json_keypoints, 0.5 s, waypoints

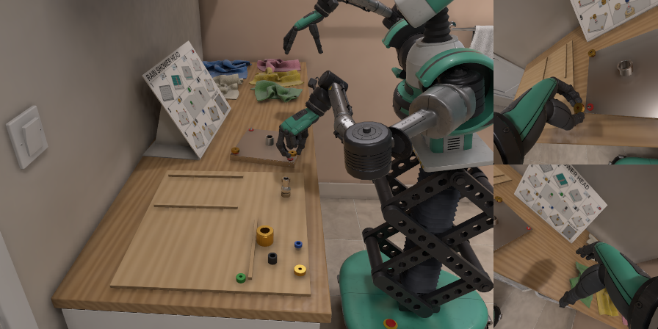R 400 -328 239, 0 0 -100, 100 0 0, 96, tips 15 -12 123, 21 106 124, 4 106 125, -13 107 122, -28 104 102. L 434 93 55, 0 0 -100, -95 -32 0, 18, tips 15 -29 124, 24 -62 126, 7 -62 125, -10 -43 56, -22 -42 51. Base. Camera 446 1185 625, 10 -87 -49, -100 -10 -3
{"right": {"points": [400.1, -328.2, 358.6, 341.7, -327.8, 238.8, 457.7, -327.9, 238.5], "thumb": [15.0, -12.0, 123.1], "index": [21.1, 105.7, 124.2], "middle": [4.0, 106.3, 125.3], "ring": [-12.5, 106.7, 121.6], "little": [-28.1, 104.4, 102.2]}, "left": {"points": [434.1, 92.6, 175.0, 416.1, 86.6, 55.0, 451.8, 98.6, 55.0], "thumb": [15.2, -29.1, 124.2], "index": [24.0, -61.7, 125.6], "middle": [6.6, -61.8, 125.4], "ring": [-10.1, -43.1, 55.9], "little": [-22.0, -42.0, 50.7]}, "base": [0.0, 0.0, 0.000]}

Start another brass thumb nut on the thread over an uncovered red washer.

{"right": {"points": [400.0, -328.0, 358.7, 341.6, -327.7, 238.9, 457.6, -327.7, 238.6]}, "left": {"points": [436.2, 84.3, 173.0, 425.6, 80.7, 53.0, 446.7, 87.8, 53.0], "thumb": [16.1, -38.6, 121.9], "index": [22.9, -56.3, 124.0], "middle": [5.9, -57.2, 123.4], "ring": [-10.7, -42.5, 55.8], "little": [-21.6, -41.6, 51.1]}}
